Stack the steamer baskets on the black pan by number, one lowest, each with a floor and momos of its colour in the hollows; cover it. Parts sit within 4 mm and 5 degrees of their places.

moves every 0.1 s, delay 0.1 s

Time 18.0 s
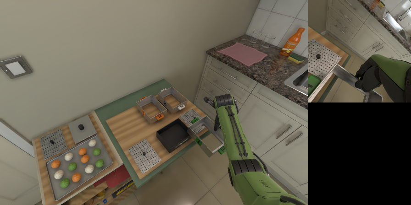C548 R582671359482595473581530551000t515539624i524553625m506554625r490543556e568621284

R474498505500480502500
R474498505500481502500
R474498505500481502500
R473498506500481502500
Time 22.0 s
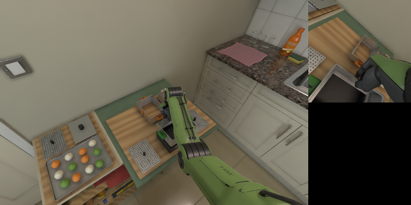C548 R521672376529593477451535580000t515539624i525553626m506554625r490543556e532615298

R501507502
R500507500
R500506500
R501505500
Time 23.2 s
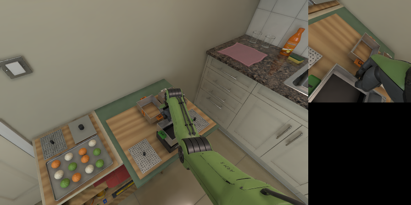C548 R521676378529593477451535580000t515539624i525553626m506554625r490543556e532613300

R501502498503500500500
R501503497503500500500
R501503497503500500500
R500503498505500501500
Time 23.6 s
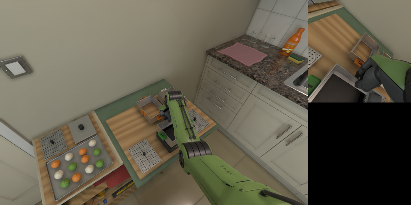C548 R521677377528594481451531582000t515540624i525553626m506554625r490543556e532616297

R499503497506500501500
R500502497
hold
hold
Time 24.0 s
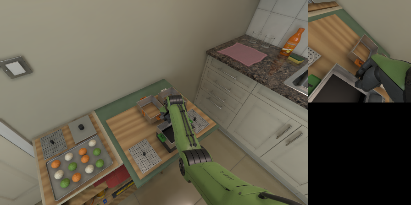C548 R521678376527595486451526583000t515540624i525553626m506554625r490543556e533619293

R500500500
hold
hold
R500499501
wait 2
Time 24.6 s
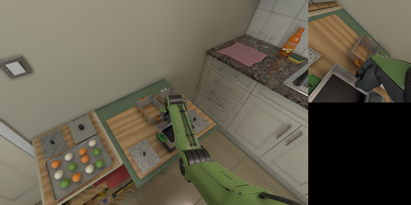C548 R521678377528595486451526583000t515540624i525553626m506554625r490543556e532619293

R500500500t502511496i498493497m500497498
Rt500504499i499498499m500499499
Rt500499500i500501500m500501500
Rt500498500i500502500m500502500
Rt500497500i500503500m500503500
Rt500496500i500504500m500504500
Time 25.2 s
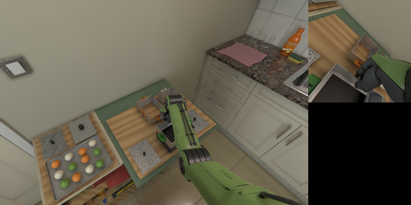C548 R521678377528595486451526583003t515537625i525555626m506556625r490543556e533619293

R500500500501500500500t500493500i500508500m500507500r500498504
Ri499506500r500499505
Rr500499505
Rr500499505
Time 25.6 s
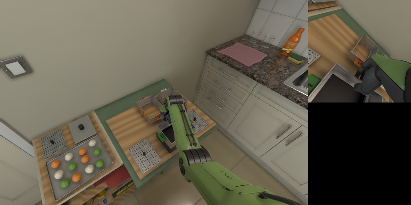C548 R521678377527595487451526583017t515531625i524563626m506563625r490542560e533619293

R500499500r500499505
R500493500r500499504
R499485500
R499475500
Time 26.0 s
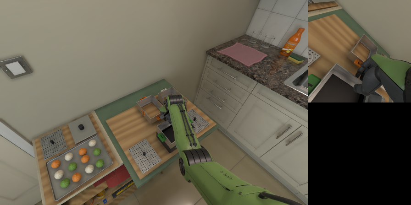C548 R521676377527595487451526583018t515530625i524563626m506563625r490540566e533619293

R500468500499500500500
R500470500
R500479500500500500500
R500490499
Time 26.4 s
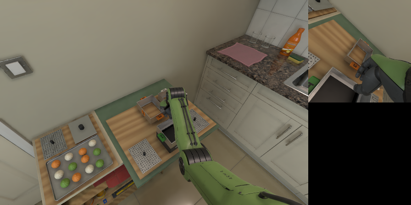C548 R521665377527595487451526583018t515530625i524563626m506563625r490540566e532619294

hold
R500500500
hold
B499500500
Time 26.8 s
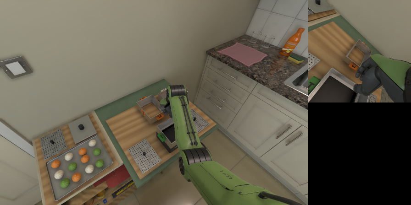C548 R521663377527595487451526583018t515530625i524563626m506563625r490540566e532619294

B493500504
B480500510
B465499519
B453499527
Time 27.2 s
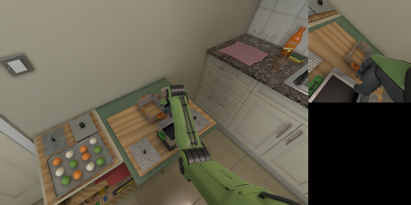C548 R521664376527595486451526583018t515530625i524563626m506563625r490540566e532619292

R499496495 B444498531
R499498498 B438498532
B437498533
B439498531
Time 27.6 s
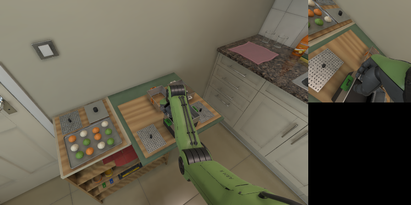C548 R521663377527595487451526583018t515530625i524563626m506563625r490540566e532619294

B445498528
B454498523
B466499516
R501502502 B481499508
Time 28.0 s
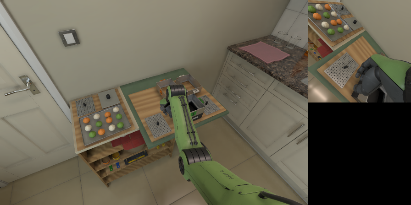C547 R521663377527595487451525583018t515530625i524563626m506563625r490540566e532619296

B494499505
B500499513
R499502503 B501499529
R497500501 B500499546
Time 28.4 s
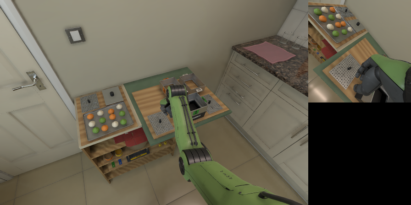C548 R520664376527595487451526583018t515530625i524563626m506563625r490540566e533619292

B500499559
R498499499 B499499567
B499499571
B499499570
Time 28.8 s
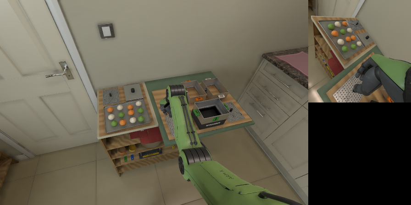C548 R520663377527595487451526583018t515530625i524563626m506563625r490540566e534619293

B500499565
B500499555
B500499542
B500499526
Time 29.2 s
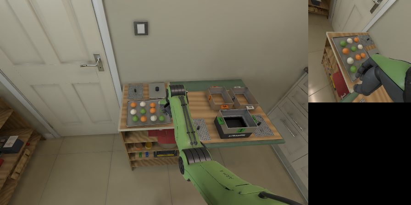C548 R521663377527595487451526583018t515530625i524563626m506563625r490540566e532619294

R501500499 B502499512
R502500499 B509499513
R500500500 B521500528
B534501550
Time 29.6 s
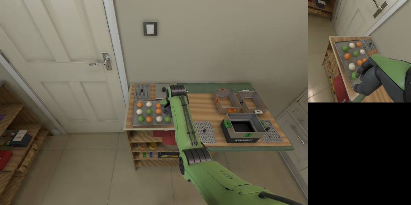C547 R520663378527595487451525583018t515530625i524563626m506563625r490540566e531619295

B543502566
R497503505 B547503571
R498501502 B545503570
B538502561
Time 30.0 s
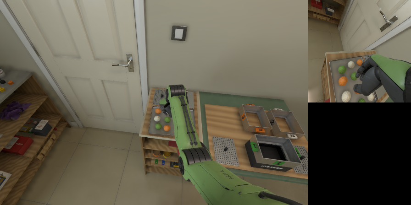C548 R520664376527595486451526583018t515530625i524563626m506563625r490540566e534619290

B528502545
R501498496 B515501527
R502498497
hold
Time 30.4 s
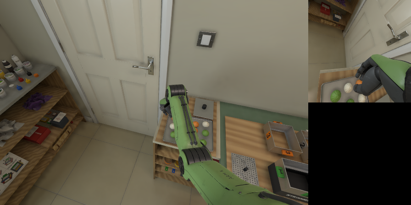C548 R521664376527595486451526583018t515530625i524563626m506563625r490540566e533619293

hold
hold
hold
R499501501
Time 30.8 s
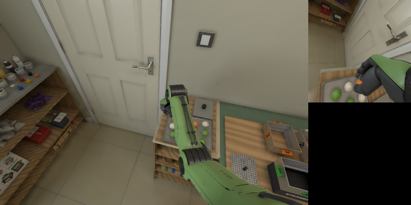C548 R521663377527595487451526583018t515530625i524563626m506563625r490540566e532619294

hold
hold
hold
hold
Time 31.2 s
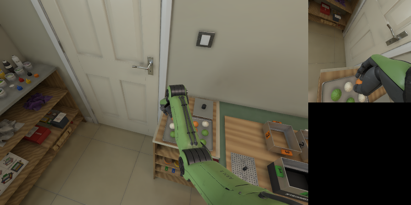C548 R521663377527595487451526583018t515530625i524563626m506563625r490540566e532619294

R503502500500502500500t500495500i500505500m500505500
R508503499501505501500t500487500i500513500m500513500
R515505498501510502500t500487500i500513500m500513501
R522507498502515502500
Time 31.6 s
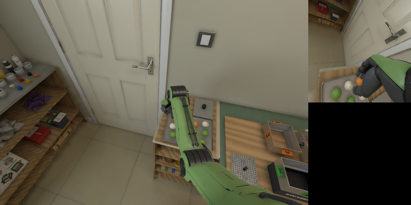C548 R524665376525596486457524587040t515520625i524574626m506575625r490540566e534620292

R527510497502518503500m500503500
R529512496503519503500
R531512496503519503500
R532512496504519503500
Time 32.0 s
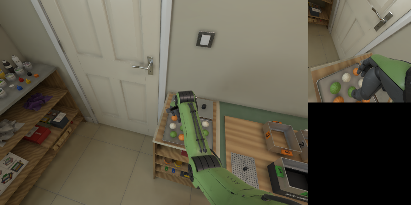C548 R535669375517597483481520596046t515516625i524577626m506578625r490540566e542624288

R534513496504519503500
R536513495504519503500
R537514494505519503500
R539515494506519503500
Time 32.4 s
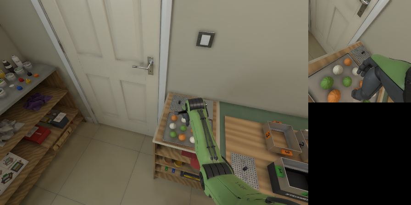C548 R551676372507599487511512599046t515516625i524577626m506578625r490540566e551626282

R542516494506518502500
R544517493506518502500
R545518493507517502500
R542517493507515502500
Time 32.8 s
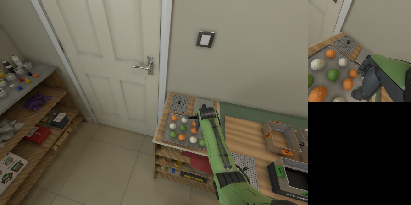C548 R567682370502600494533505594046t515516625i524577626m506578625r490540566e561628276

R533512495505511501500
R522507496504507501500
R511503498
hold
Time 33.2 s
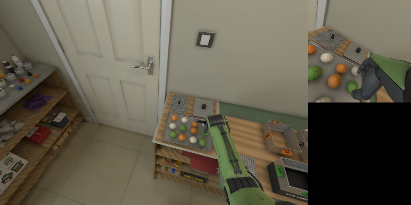C548 R577686369500600500544500590046t515516625i524577626m506578625r490540566e566627273

hold
R500500500
R500501500
R500506500
R501513500
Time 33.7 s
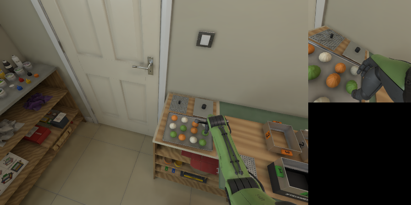C548 R577687369500600500544500590046t515516625i524577626m506578625r490540566e566627274

R501520500500499500500
R501523500500498500500
R501521500500498500500
R501516500500498500500
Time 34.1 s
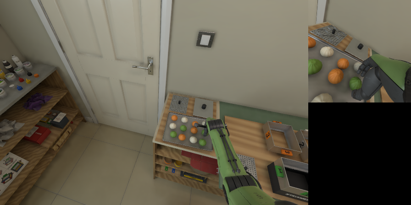C548 R577696369500600500542500591046t515516625i524577626m506578625r490540566e564627276

R500509500
hold
hold
Rt500506500i500495500m500496500
Ri500494500m500495500
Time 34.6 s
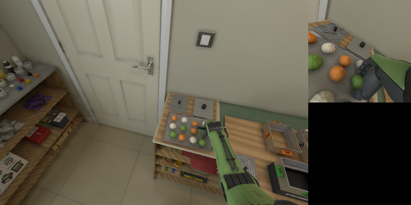C548 R577698369500600500541500591044t515517625i524576626m506577625r490540566e564627276

Rt500506500i500494500m500495500
Rt500501500i500494500m500495500
Rt500503499i500498499m500499499
Rt500506499i500498499m500499499r500500498
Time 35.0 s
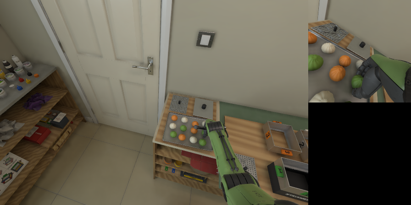C548 R577698369500600500541500591037t515519625i524571626m506572625r490540566e564627276

Rt500507499i500498499m500499499r500500497
Rm500498500r500500497
Rr500500497
hold
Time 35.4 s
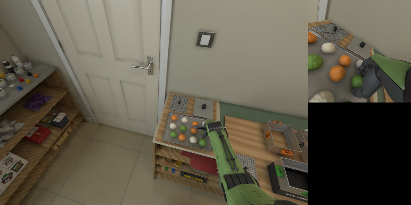C548 R577698369500600500541500591035t515522624i524571625m507573625r490540562e564627276

hold
R500493500500501500500
R500485500500502500500
R501477498501503500500
R503474495501505501500
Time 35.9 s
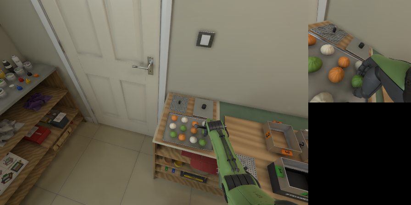C548 R577694369500600500542500591034t515522624i524571625m507572625r490540561e565627274

R511478487500508501500
R520484477499510500500
R529492467499513500500
R534498460499516500500
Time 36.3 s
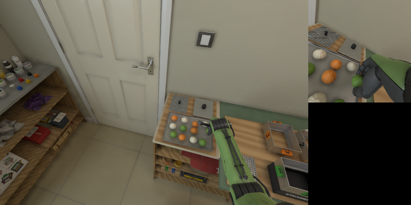C548 R584686362499600500553500585034t515522624i524571625m507572625r490540561e573628265

R537501457499518500500
R536501458499519500500t501504500i499497500r500501499
R534501460500520500500
R532501463500520500500
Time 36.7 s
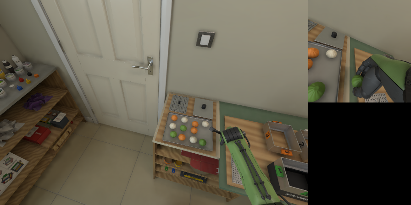C548 R598686345499600500573501568034t515523625i524571625m507572625r490541561e584625252

R529501467500519499500
R525501471499517499500
R518501479499512499500
R512500486500508499500
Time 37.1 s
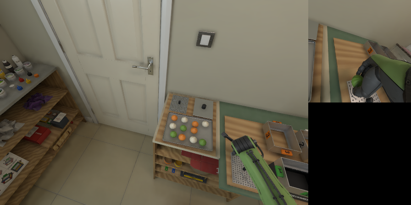C548 R610686331500600500589500547033t515523625i524571626m507572625r490541560e591622246

R505500494
R502500498
hold
hold
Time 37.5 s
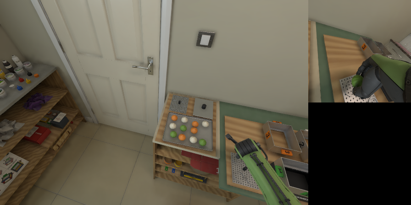C548 R612687329500600500591500542033t515523625i524571626m507572625r490541560e592621245

R500503500499498500500
R500507500499496500500
R500512500500493500500
R500516499500491500500
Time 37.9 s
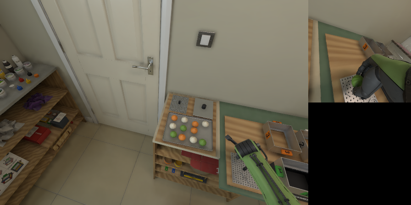C548 R612689329500600499588500547033t515523625i524571626m507572625r490541560e591622245

R499518499500491500500
R499516500500491500500
R500513500501493500500
R500509500501495500500t501503499i500498499
